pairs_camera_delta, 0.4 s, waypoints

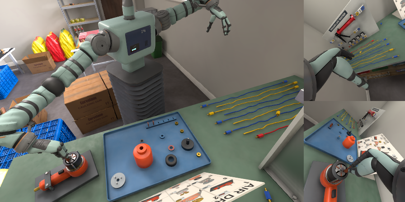R -315 203 539, 21 74 64, 98 -11 -19, 0, tips 14 34 104, 15 44 106, 6 38 53. L 332 -356 762, 10 76 64, -67 -42 61, 81, tips 13 10 103, 18 -89 104, 3 -90 105. Base. Camera 609, -10 -76 -64

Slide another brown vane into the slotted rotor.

R: position x=-1 y=+2 z=+0 rotation rx=+0.6 ry=+2.1 rz=-1.9 thumb thumb_x=+3 thumb_y=+11 thumb_z=-4 index index_x=+1 index_y=-12 index_z=-5 middle middle_x=+0 middle_y=+0 middle_z=+0 | L: position x=+0 y=+0 z=+0 | base forward=+0 left=+0 turn_left=+0.0
